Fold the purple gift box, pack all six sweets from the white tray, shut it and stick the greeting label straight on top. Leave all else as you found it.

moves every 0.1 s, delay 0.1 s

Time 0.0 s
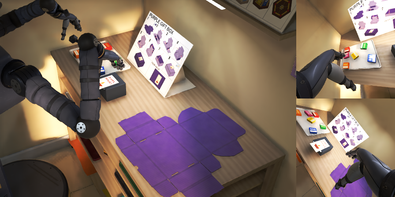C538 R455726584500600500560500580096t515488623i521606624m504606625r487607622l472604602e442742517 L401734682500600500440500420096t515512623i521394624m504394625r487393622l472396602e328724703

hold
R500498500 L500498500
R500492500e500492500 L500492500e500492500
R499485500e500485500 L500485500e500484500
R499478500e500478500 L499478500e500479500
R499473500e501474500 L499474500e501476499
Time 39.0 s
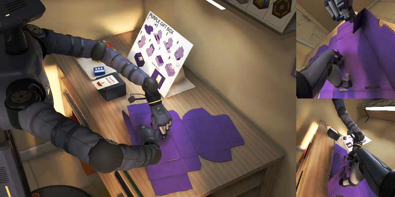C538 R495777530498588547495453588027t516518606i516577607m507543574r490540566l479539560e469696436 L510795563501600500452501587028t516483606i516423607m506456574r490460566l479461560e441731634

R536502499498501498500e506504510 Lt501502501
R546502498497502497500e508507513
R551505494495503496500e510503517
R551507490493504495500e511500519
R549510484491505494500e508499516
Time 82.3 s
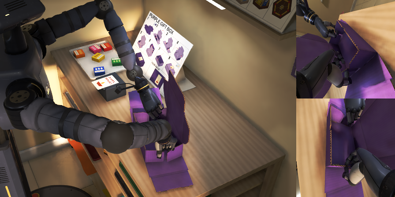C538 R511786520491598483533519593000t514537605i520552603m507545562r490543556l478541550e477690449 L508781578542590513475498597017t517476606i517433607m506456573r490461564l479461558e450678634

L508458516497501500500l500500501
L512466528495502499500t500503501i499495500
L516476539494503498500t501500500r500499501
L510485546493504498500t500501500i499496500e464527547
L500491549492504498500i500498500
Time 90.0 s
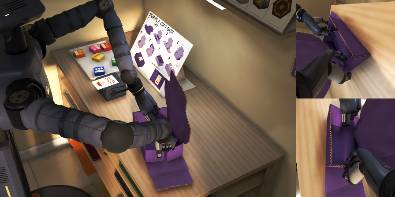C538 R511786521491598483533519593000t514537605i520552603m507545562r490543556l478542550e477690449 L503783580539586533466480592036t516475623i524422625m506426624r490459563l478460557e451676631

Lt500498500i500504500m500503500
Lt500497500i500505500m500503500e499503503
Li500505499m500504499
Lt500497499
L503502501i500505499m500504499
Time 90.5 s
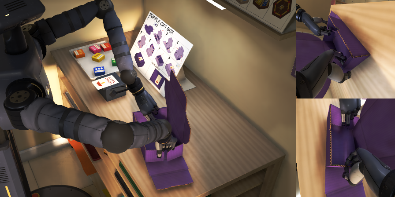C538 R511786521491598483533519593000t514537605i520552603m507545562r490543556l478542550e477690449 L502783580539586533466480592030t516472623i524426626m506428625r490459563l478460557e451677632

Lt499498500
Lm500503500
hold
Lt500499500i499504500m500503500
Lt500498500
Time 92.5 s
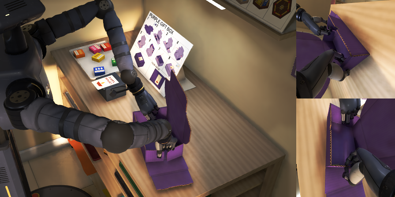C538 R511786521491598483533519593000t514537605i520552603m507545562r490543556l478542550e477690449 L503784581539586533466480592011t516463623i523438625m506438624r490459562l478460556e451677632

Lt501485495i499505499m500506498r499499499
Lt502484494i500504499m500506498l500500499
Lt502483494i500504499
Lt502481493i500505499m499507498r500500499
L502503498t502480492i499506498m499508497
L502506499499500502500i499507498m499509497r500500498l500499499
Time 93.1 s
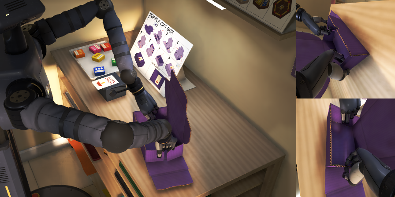C538 R511786521491598483533519593000t514537605i520552603m507545562r490543556l478542550e477690449 L502783581539586533466480592006t515462623i523441624m506441624r490458560l479460554e451677632

L502510499499500503500t503478491i499508498m500510496r500499498l500499498e501507501
L503511499499500503500t502480492i499506498m500509497r500499498e501510502
L502513499499500503500t502481493i500504499m500506498r500499498l500499498e502510500
L502516500499500503500t503482493i500502499m500504498r500499498e503510498
L502518500500500504500m500503499e503511498
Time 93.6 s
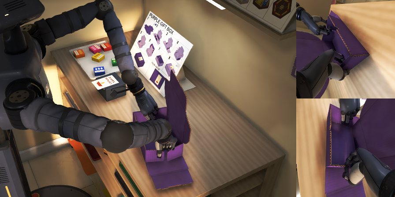C538 R511786521491598483533519593000t514537605i520552603m507545562r490543556l478542550e477690449 L502785581537587532466480592005t514463623i523443624m506443624r490458558l478459552e451679633

L502518500500500504500t503483494i499504499m500505498
L501520501499500504500t503483494r500500501
L501521501i499503499m499504499e501516503
L500522502m499502499e500521506
L500523503t504481494e499523508
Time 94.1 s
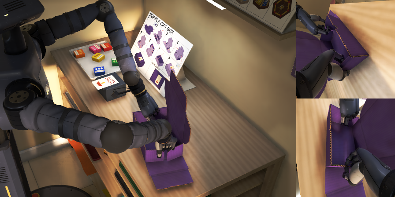C538 R511786521491598483533519593000t514537605i520552603m507545562r490543556l478542550e477691449 L503787580535588532467480592005t513466624i522446623m506446622r489457552l478458551e452680631

L500523503t504481494m500501500
hold
hold
hold
Lt505471488i500505498m500506497r501499505
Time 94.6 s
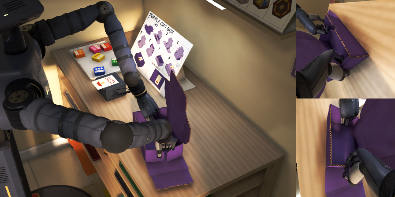C538 R511786521491598483533519593000t514537605i520552603m507545562r490543556l478542550e477691449 L503788580534588533467479592006t513467624i522446623m506447622r489458551l477458551e452681632

L499524504t507460479i499511495m499511494
L499526504t507459479e497526511
Lt507459478m500511494
hold
hold
hold
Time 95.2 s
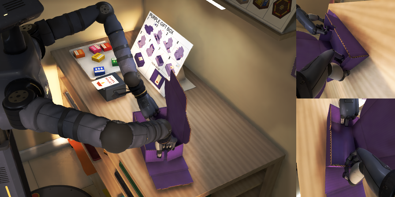C538 R511786521491598483533519593000t514537605i520552603m507545562r490543556l478542550e477690449 L503788580535588533468478592004t513467624i523448622m507448622r489458551l477458551e452682633

L498526504t503477492i498505498m498506497r500500503
L498527504t500499500i500499500m499500500r500500501l500500501e497523509
Lt500501500i500498500m500498500l500500501e497524509
Lt501501500i501496501m500496501r501500501l501500500
Lt502500499l501500500
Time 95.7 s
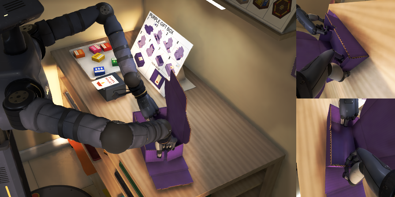C538 R511786521491598483533519593000t514537605i520552603m507545562r490543556l478542550e477691449 L503788579534589532468479592008t512471625i523448622m507448622r488458549l477458552e452684633

L499524506m500497500r501500503
Lt503497500m500498501r501500504l501500501
L500526507
L500529507t503496500r501500505e495534514
L500530507t504495500r501500506
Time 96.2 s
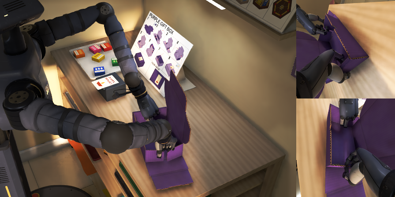C538 R511786520491598483533519593000t514537605i520552603m507545562r490543556l478542550e477691449 L503789579533589531468479593015t512474624i523445623m507443623r489458549l477458552e452683632

Lt504493499l501501501
Lr501500507
Lt504493499r502500508
L500528507500499499500t504496501i500497503m499501502r501500519l502502507
L500517505501499496500t503498501i500498503m499502502r501501518e489535522
R503514499e500511499 L501507503501498493500t502499500i500490501m499491501r500501513l501501503e485534528
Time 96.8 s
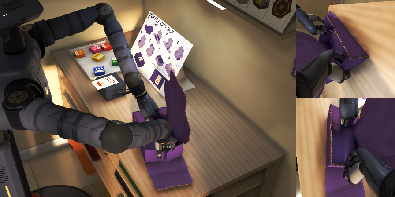C538 R511786520491598483533519593000t514537605i520552603m507545562r490543556l478542550e477691449 L503789579534589531469479593015t513473624i524444624m507443624r490459551l478460554e451684634

L502503501t503498500i500490500r500500505l500500502e487530524
L502501500t503499500m500491500r500500503l500500501e491520515
L501492501t503499500i500497501e491508512
L502484501
L503487502i500501500r500500499
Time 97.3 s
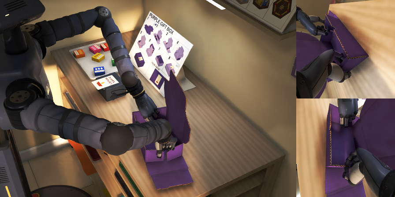C538 R511786521491598483533519593000t514537605i520552602m507545562r490543556l478541550e477692448 L502787580538587532467480592024t516472625i524433625m506434625r490459568l478461560e447692642

L503496502t499501500
L503502501501500500500r500500498
L503502500t499496500i500505500m500504500
L503503500500500500500t499495500m500505500
Li500505500m500505500
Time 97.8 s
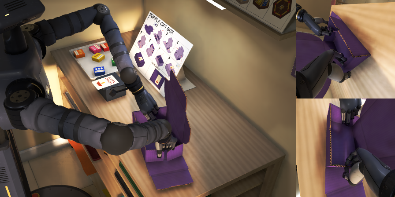C538 R511786521491598483533519593000t514537605i520552602m507545562r490543556l478541550e477691448 L502782580539586533466480592023t515472624i524435625m506434625r490460567l478461560e446689643

Lt500495500i500506500m500505500
L503502500t500496500i500505500m500505500
Lt500495500i500506500m500505500
Lt500501500m500505500
Lt500492497i499505498m500503498
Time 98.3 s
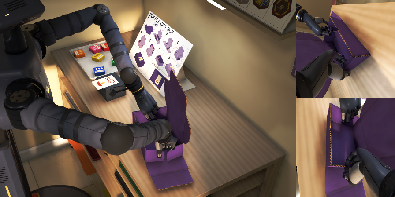C538 R511786521491598483533519593000t514537605i520552602m507545562r490543556l478541550e477691448 L502782580539586533466480592010t515467625i524442626m506442626r490460567l478461560e446690644

Lt502476491i498511495m499509495r500500497l500500498
Lt505462481i496517492m499515491l501500497
Lt506460478i496519491m499516491r500500497
Lt506460478m498517491r500500497l501499497
Lr500500497
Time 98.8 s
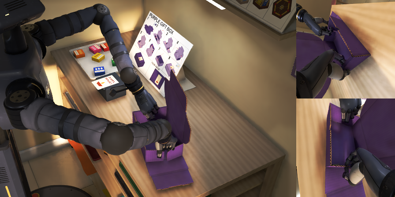C538 R511786521491598483533519593000t514537605i520552602m507545562r490543556l478541550e477691448 L502783580539586533466481592004t515464624i522445625m508445624r490460564l479461557e445690644

Lr500500497l501499498
Lr500500497l500500498
L503502500499500500500t507463481i498517492m502515492l500500498
L503501501495503499500t505470486i499514494m502512494r500499497l500500498
L503501503489506498500t505477491i502510496m503509496l500499498
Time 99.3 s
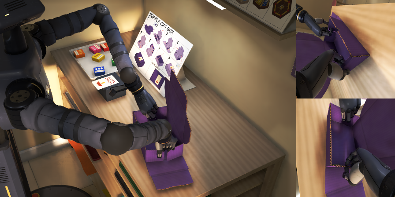C538 R511786521491598483533519593000t514537605i520552602m507545562r490543556l478541550e477692448 L502783580540586531467482593004t512464624i517446624m501445624r490460559l479460553e445690644

L503501504486507497500t505480493i505509497m504507497r500499498
L501502503486508497500t503484494i501507497m501505497r499499498
L501502503486507498500t501486495i499506498m500505497l500499499
L501502502487506499500t501488496r499499499
L502505501492504500500t501490497i499506498m499505498r500499499
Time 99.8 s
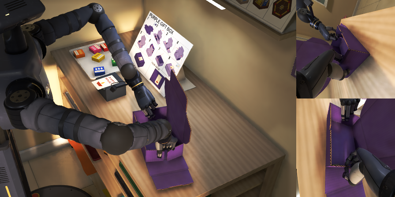C538 R511786521491598483533519593000t514537605i520552602m507545562r490543556l478541550e477691448 L502782581546588504479507598005t515463624i524444626m507443625r490458556l478459551e438692652

L502507500t501491498
L502509499i499506498
L502511499i499505498m500504498r500499500
L503513500t502490497m500503498
L503514501t503490497i499503499m500502499
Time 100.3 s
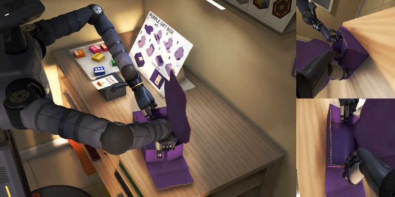C538 R511786521491598483533519593000t514537605i520552602m507545562r490543556l478541550e477692448 L502784581547588498482512598005t513465624i524445625m506445625r490457556l478458551e438694653

L503515501
L503518501t503490497i499504499
L503520501
L502522501
L502522502
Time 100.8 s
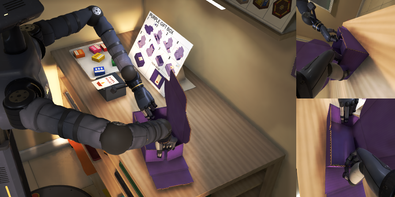C538 R511786521491598483533519593000t514537605i520552602m507545562r490543556l478542550e477692449 L502785581548587498482512598006t513466625i523446625m506445624r490456554l478458551e437696653

R501514497 L502522502
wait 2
L502524502
L502526502
L501527503
L501529503
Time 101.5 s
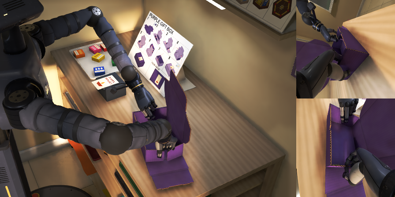C538 R511786521491598483533519593000t514537605i520552602m507545562r490543556l478542550e477692449 L502785580549587498482512598006t514467625i523447625m506446624r490457554l478458551e437697653

hold
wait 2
L501528503t501494499i500501500r500500501
L501526503t499500500i500501500r500500501
Lt500502500i500499500m500498500r500500501
L501526504t500502500i500497500m500497500r500500501
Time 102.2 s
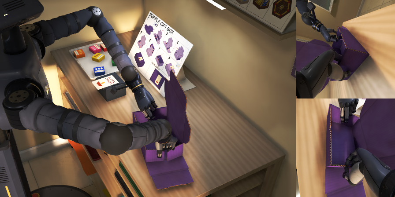C538 R511786521491598483533519593000t514537605i520552602m507545562r490543556l478542550e477692449 L503785580549587498482512598008t514470625i524447625m506446624r490457553l478458551e437697653

L500526505t500501499i500496500m500496500
Lr500500501
hold
hold
Lt502497499i500503500m500502501r500502515l501503509
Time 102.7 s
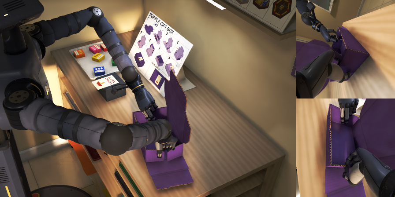C538 R511786521491598483533519593000t514537605i520552602m507545562r490543556l478542550e477692449 L503785580549587498483512598015t514473625i523443625m506442624r490457551l478458551e438697652

Lt501497500
Li500504500m500503501
Li500504500m500504500
Li500503500m500504500
Lt500498500i500501500m500502500
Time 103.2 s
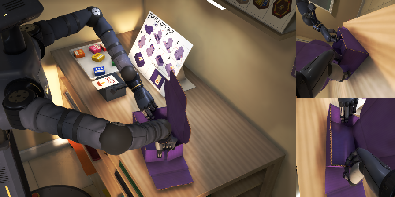C538 R511786521491598483533519593000t514537605i520552603m507545562r490543556l478542550e477692449 L502785580550587497482513598009t515470625i524446626m506446625r490460557l478461559e437697653

Lt501494499i499502499m500501499r500500509
Lt501490497i499504498m500503498r500500506l501499498
Lt501489497i499505498r500499503
L501522503t501488497i499506498m500504498r500498501l501499497
L501516503r500499501
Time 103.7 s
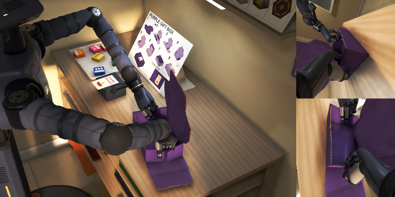C538 R511786521491598483533519593000t514537605i520552602m507545562r490543556l478542550e477692449 L502785580549587497482513598006t515468624i524448625m506447625r489458556l479460558e437698653

L502510502l501500498
L502505502r500500501l500500498
L502500501499500501500l500500498
L502496501496502500500
L502496501492504499500l501499498
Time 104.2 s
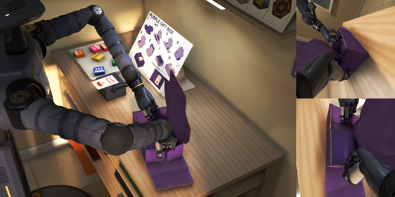C538 R511786521491598483533519593000t514537605i520552602m507545562r490543556l478542550e477692448 L502784580548588497483513598006t515468625i524448625m507447625r489456556l478460555e438695652

L503499502488506498500
R500513498i502487494 L502502503487507497500
L502505503489506498500m499504498r500500499l500500498
L502509502494503499500t500491497i499504498m499503498
L502511501t500489497i498505498m499504498l500499498
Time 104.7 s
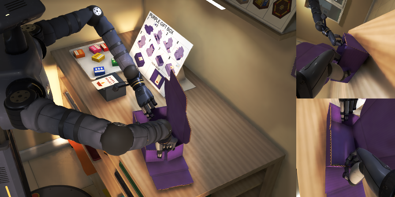C538 R511786521491598483533519593000t514537605i520552602m507545562r490543556l478542550e476692448 L502784580549584477493530595007t515469625i524447625m506447625r490456556l478459553e436696654

L502513501
L502518502499501500500l500499499
L502522502t501488497
L502526503
hold
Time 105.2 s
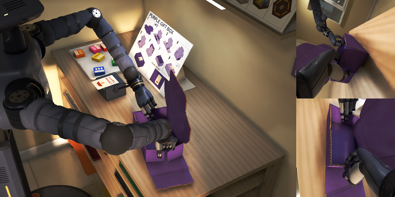C538 R511786521491598483533519593000t514537605i520552603m507545562r490543556l478542550e477692449 L502784580551582475494533594007t515469625i523447625m506447624r490456556l478458551e436699654

L502526503
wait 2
L502527502t502478493i498510496m500508496r500502501l501500501
Lt504465485i497516493m499514492
L502527502503499503500t505459479i496520491m499517490
L502528501506498504500t505459479r500501501
L502528501506498504500t505459479i493517491r500500501
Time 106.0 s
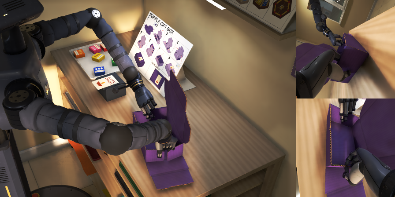C538 R511786521491598483533519593000t514537605i520552603m507545562r490543556l478542550e477692449 L502784580552582477492531595005t515468624i526449625m507449624r490457555l478458552e436699654

L502528500506498505500i495519490l500500499
L502528500507497505500
L502528500508497505500
L502529500508497505500
L502529500509497505500
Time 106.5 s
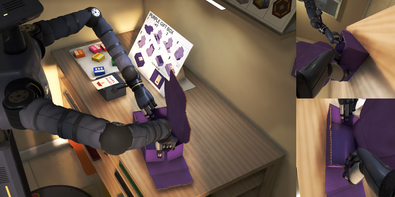C538 R511786521491598483533519593000t514537605i520552603m507545562r490543556l478542550e477692449 L502785581551585487487522597004t515467624i524449625m505448624r490457554l478458551e436698654

L501529500509497506500
L501529500509497506500
L501529501508497505500
L501528501506497505500
hold
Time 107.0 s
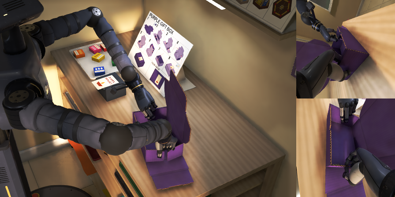C538 R511786521491598483533519593000t514537605i520552603m507545562r490543556l478542550e477692449 L503785580549587500481511598003t515468624i524450624m505450623r490457553l478458550e437698653

hold
L501527503
hold
L501526503t505462481i495515492m499513492r500499503
L501521503t504469487i496511495m500510495
L501514502t503474490i497508496m500507496
L501507502500500503500t503478493i498507497m498505498
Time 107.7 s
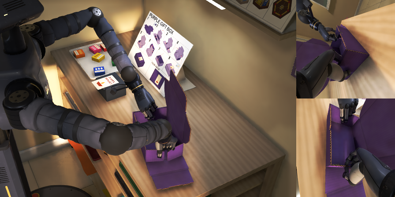C538 R511786521491598483533519593000t514537605i520552603m507545562r490543556l478542550e477692449 L503785580548588503480508598003t514468624i524450624m507450623r490457553l478458550e438697652

L502501502497501502500t503481494i500506497m498504498
L502497502494503500500t502483495i499506498m499504498
L502495502491505498500t502485496i498506498
L502497502489506498500t501486496i498506498m499504498r500501500
L502502503489506498500t501487496
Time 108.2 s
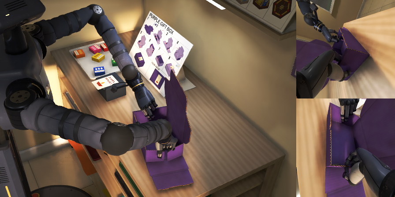C538 R511786521491598483533519593000t514537605i520552602m507545562r490543556l478542550e476692448 L502783580548588494484515597005t515468625i524448625m507448624r490456556l478458551e438694653

L502508502493504499500i499506498
L502512502t501488497m500504498
L502515501499500500500t500490497i499505498m500503498
L502517502t500491498m500503499
L501522503t501489497i499503498m500502499
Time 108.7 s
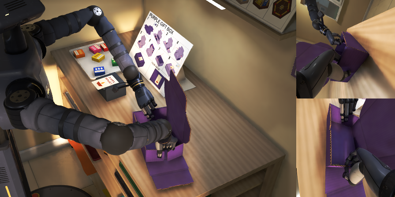C538 R511786521491598483533519593000t514537605i520552603m507545562r490543556l478542550e477692448 L502784580550585482490526596006t515469625i524448625m506448624r490456556l478458551e437696653

L501525503t501491498i499503499
L501526503t500497500i500501500m500501500
Lt500501500i500499500m500499500r500500501
Lt500502500i500498500m500498500r500501500
Lt500503500i500497500m500496500r500500501
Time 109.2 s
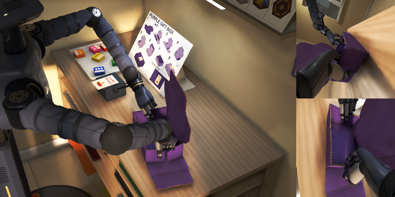C538 R511786521491598483533519593000t514537605i520552603m507545562r490543556l478542550e477692449 L503785580551584481491527596008t515471625i524447626m507447625r490456555l478458551e436698654

Lt500504500i500496500m500495500
Lt500505499i500489500m500490500r499500504l500501504
Lt500503499r500502505l500501503
Lt500498499r500503508l501502506
Lt500496500m500497501r500504513l501501503
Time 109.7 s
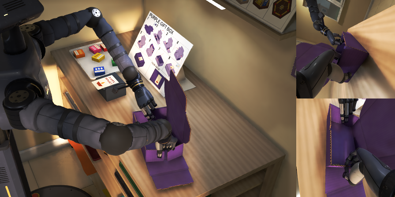C538 R511786521491598483533519593000t514537605i520552603m507545562r490543556l478542550e477692449 L503785581552583481491528596024t515476624i524438625m507437625r490456556l478459553e436699654

Lr499503513
L502527499l500500502
L503527497r499499512
L504528495r499499512
L504528493r499499512l501500502
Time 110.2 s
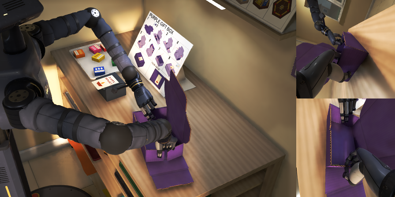C538 R511786521491598483533519593000t514537605i520552603m507545562r490543556l478542550e477692449 L502784581553582480491529595022t515472624i524435625m507435626r490461562l478461557e435700655

hold
R501514496
hold
Lr500496511
Lt500497500i500502500m500502500r500496507
L503528493507499507500t500496499m500503499r500497503
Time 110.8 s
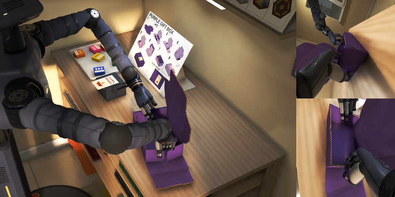C538 R511786521491598483533519593000t513537605i520552603m507545562r490543556l478542550e477692449 L502784581554582479491531595022t515472624i524435625m507435626r490463564l479461559e434701655

L503528494510498508500t500491498i499504499m500505498r499498500l500500498
L502529494512497508500t501488497i499506498m499506498r499499499
R501514496 L501529496512497508500t500493498i499504499m500503499r500499499l501500497
L500530497t500491497i500503499m500503499r500498500l501499498
L499531498505499506500r500498500l501499498
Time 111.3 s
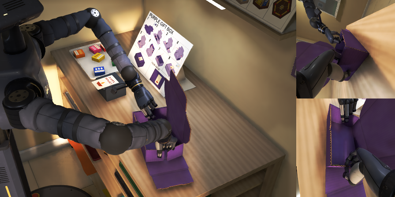C538 R511786521491598483533519593000t513538605i520552603m507545562r490543556l478542550e477692449 L503784581552585489486521597011t516467624i523441624m506441624r490460557l479461557e435700655

Lt500490497r499498501l500500498
Ll500500498
Ll500500498
L498530499502500505500l500499498
Ll500499498
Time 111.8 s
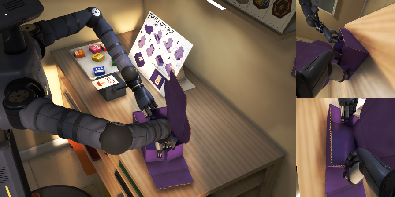C538 R511786521491598483533519593000t513538605i520552603m507545562r490543556l478542550e477692449 L503785580551586492485518597011t516468623i523442624m506442623r490457554l478460554e436698654

L498530500l500499498
hold
hold
hold
hold
hold
hold
hold
hold
hold
hold
hold
hold
hold
hold
R501514497
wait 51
L499524500
L500518500
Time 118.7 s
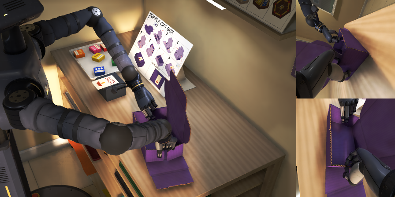C538 R511786521491598483533519593000t513537605i520552603m507545562r490543556l478542550e477692449 L503785580550586493485517597011t515468623i523442624m506442623r490457554l478459551e437697653

L500511500
L500506500t501489497i500501500m500501500
R500513496498499505500 L501505499
R500512496498499506500 L502504498i499502500
R499512496498500506500 Lt501490498m500501500
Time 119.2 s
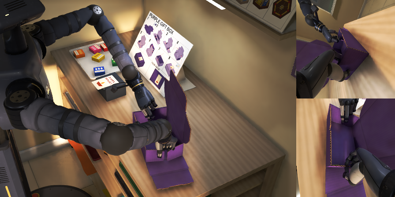C538 R511786521490598483532519593000t513538605i520552603m507545562r490543556l478542550e477692448 L502784581548587494484516597008t515466623i523443624m506443623r489457555l478459551e437695653

R499512496497500506500
R499512497 Lm500502500
R499512497498500505500 L502505498t501489497i500503500
L502509498m500503499
L502512499
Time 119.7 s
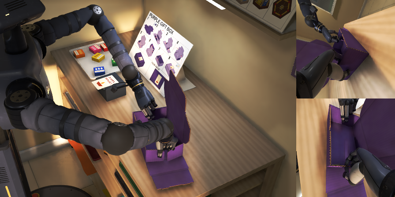C538 R511785521487597482532521592000t513538606i520552604m507545562r490543556l478541549e477692449 L502784581548587494484516597007t515465624i523443624m506443624r489457555l478459551e437695653

L501516500i500502499
L501520501
L501523501
L500525502
L500526502
